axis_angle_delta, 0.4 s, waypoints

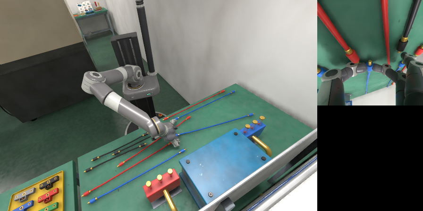R 529 214 15, -29 43 -85, -96 -10 28, 11, tips 0 -19 158, 30 93 177, 0 15 160, -30 93 176. Base. Camera 1047 119 811, -72 3 -70, 16 98 -12

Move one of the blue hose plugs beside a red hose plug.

position: 0.0 0.0 0.0; gripper: 1.6; thumb: 0.0 -0.3 0.0; index: 0.0 0.0 0.0; middle: 0.0 0.3 0.0; ring: 0.0 0.0 0.0
base: 0.0 0.0 0.0
